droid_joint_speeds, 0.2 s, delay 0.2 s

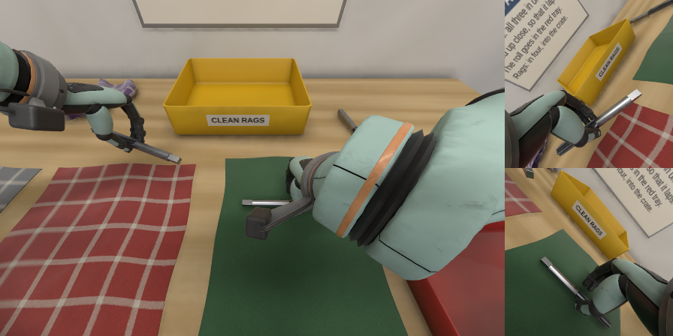R joints 128 60 -77 140 115 -114 147, 441 -69 27, 0 0 -100, 100 -2 0, 24, tips 13 21 104, 18 58 105, 4 57 105. L joints 88 80 -28 128 119 -112 89, 514 201 88, 0 0 -100, -97 26 0, 10, tips 11 -27 104, 18 -49 105, 3 -51 105. Torso joints 72. Base. Head 0 28. Camera 286 1 297, 63 0 -77, 0 -100 0

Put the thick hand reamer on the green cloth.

[-0.37, 0.49, 0.48, -0.02, -0.09, 0.29, -1.12, 0.70, 0.000, 0.000, 0.000, 0.000, 0.000, 0.000, 0.000, 0.000, 0.000, 0.35, -0.16, -0.35, 0.10, -0.01, -0.17, 0.55, 1.00, 0.000, 0.000, 0.000, 0.000, 0.000, 0.000, 0.000, 0.000, 0.000, 0.000, 0.000, 0.000, 0.00, 0.00, 0.00]
